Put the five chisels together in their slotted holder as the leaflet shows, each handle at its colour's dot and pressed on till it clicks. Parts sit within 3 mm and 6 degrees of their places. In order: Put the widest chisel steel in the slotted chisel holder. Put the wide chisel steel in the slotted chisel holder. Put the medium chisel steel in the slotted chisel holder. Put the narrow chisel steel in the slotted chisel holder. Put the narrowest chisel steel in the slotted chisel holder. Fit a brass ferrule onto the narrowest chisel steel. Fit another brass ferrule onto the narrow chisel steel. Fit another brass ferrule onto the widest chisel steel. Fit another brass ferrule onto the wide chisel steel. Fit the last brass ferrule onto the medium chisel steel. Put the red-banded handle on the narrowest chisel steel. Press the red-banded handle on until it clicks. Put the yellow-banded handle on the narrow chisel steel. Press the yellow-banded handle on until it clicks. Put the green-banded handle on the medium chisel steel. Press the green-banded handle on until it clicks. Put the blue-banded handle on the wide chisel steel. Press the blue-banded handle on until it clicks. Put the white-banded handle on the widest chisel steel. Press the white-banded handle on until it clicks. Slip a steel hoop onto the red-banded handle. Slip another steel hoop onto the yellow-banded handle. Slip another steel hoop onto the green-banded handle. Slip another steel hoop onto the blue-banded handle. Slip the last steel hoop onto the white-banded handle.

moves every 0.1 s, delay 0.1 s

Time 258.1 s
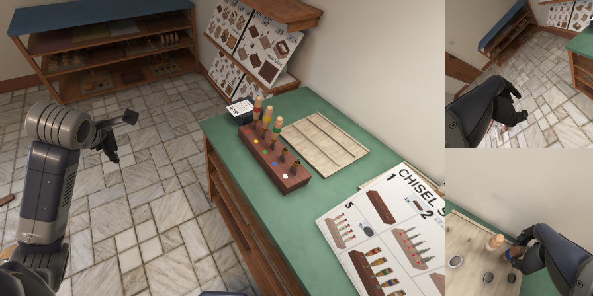C549 R690644324500600500593500537020t515528624i524563625m506563625r491540565l479539558e627565250 L428608342500600500537500407017t515475625i515431626m506457574r490459566l479461559e409614274

R499477499i498490497m499491497r500500497l501500498
R495473500500501501500l500500498e502483498
R488474502499501503500r499500497l500500498e502482502
R475477507498502506500e501483504
R462479511497503509500r500500497l500501498e499484505
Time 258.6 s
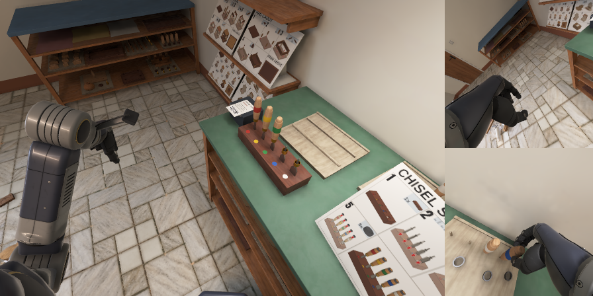C549 R688634325498600499593502536019t515529624i524563625m505563625r490540561l479539555e627559249 L428608342500600500537500407017t515475625i515431626m506457574r490459566l479461559e410615274

R455481513496503509500e498484507
R453482513496503509500e498485511
R452484514496504508500r500501498l500501498e497487513
R451485515497504507500e496486514
R451486515497503506500
